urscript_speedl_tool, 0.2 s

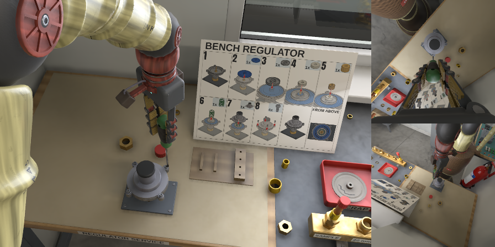R -44 690 519, 1 100 2, -66 0 75, 30. Camera 950, 0 79 61, 100 -1 0

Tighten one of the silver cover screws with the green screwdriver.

speedl(in_tool([0.005, 0.006, -0.003, 0.01, 0.01, 2.23]), a=5)
rq_move(214)
